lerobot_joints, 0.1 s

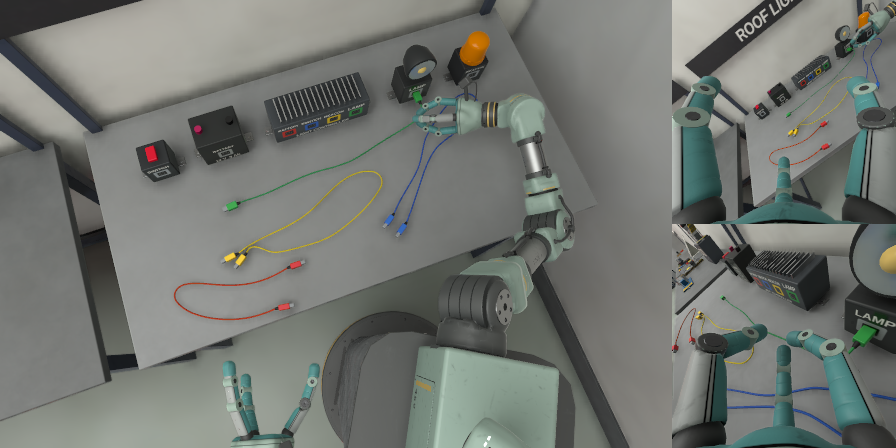R joints -46 32 83 86 137 -88 105, 147 -692 110, 91 1 -40, -33 -55 -76, 20, tips 0 -30 147, 10 6 146, -10 6 147. L joints 62 35 -43 143 -129 62 -81, 368 -41 362, 24 -95 -20, -97 -24 -1, 142, tips 0 82 147, 71 -41 147, -71 -41 147. Torso joints 404. Base. Camera 275 -114 1129, 3 -25 -97, -98 -19 2
{"right_j1.pos": -45.8, "right_j2.pos": 32.2, "right_j3.pos": 82.6, "right_j4.pos": 85.6, "right_j5.pos": 136.9, "right_j6.pos": -87.7, "right_j7.pos": 105.3, "right_grip.pos": 14, "right_thumb_x.pos": 0.0, "right_thumb_y.pos": -30.2, "right_thumb_z.pos": 146.7, "right_index_x.pos": 10.3, "right_index_y.pos": 5.9, "right_index_z.pos": 146.4, "right_middle_x.pos": -10.3, "right_middle_y.pos": 5.6, "right_middle_z.pos": 146.7, "left_j1.pos": 62.1, "left_j2.pos": 34.7, "left_j3.pos": -42.8, "left_j4.pos": 142.7, "left_j5.pos": -128.9, "left_j6.pos": 62.2, "left_j7.pos": -81.4, "left_grip.pos": 100, "left_thumb_x.pos": 0.0, "left_thumb_y.pos": 82.0, "left_thumb_z.pos": 146.6, "left_index_x.pos": 71.1, "left_index_y.pos": -41.0, "left_index_z.pos": 146.5, "left_middle_x.pos": -71.1, "left_middle_y.pos": -41.0, "left_middle_z.pos": 146.5, "t1.pos": 403.6, "forward.pos": 0.0, "left.pos": 0.0, "turn_left.pos": 0.0}

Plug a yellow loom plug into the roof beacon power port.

{"right_j1.pos": -45.3, "right_j2.pos": 33.0, "right_j3.pos": 80.8, "right_j4.pos": 95.0, "right_j5.pos": 133.4, "right_j6.pos": -89.1, "right_j7.pos": 105.0, "right_grip.pos": 14, "right_thumb_x.pos": 0.0, "right_thumb_y.pos": -30.9, "right_thumb_z.pos": 145.8, "right_index_x.pos": 10.3, "right_index_y.pos": 6.1, "right_index_z.pos": 146.3, "right_middle_x.pos": -10.4, "right_middle_y.pos": 5.8, "right_middle_z.pos": 146.7, "left_j1.pos": 62.0, "left_j2.pos": 34.7, "left_j3.pos": -42.9, "left_j4.pos": 142.7, "left_j5.pos": -129.0, "left_j6.pos": 62.1, "left_j7.pos": -81.4, "left_grip.pos": 100, "left_thumb_x.pos": 0.0, "left_thumb_y.pos": 82.0, "left_thumb_z.pos": 146.6, "left_index_x.pos": 71.1, "left_index_y.pos": -41.0, "left_index_z.pos": 146.5, "left_middle_x.pos": -71.1, "left_middle_y.pos": -41.0, "left_middle_z.pos": 146.5, "t1.pos": 404.2, "forward.pos": 0.0, "left.pos": 0.1, "turn_left.pos": 0.0}
